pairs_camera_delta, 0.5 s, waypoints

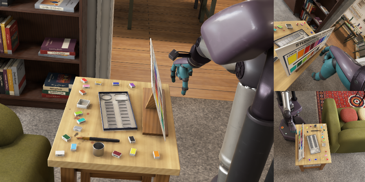R 150 -21 1237, -9 85 52, -33 -52 79, 47, tips 15 4 123, 16 87 122, 6 43 75, -10 40 66, -21 39 60. Base. Camera 818, 9 -85 -52

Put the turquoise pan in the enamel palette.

position x=-96 y=-45 z=-41 rotation rx=-2.4 ry=+24.3 rz=+14.7 grip=-22 thumb thumb_x=+1 thumb_y=+15 thumb_z=-17 index index_x=+1 index_y=-14 index_z=-15 middle middle_x=+0 middle_y=+0 middle_z=+0 ring ring_x=+0 ring_y=+0 ring_z=+0 little little_x=+0 little_y=+0 little_z=+0
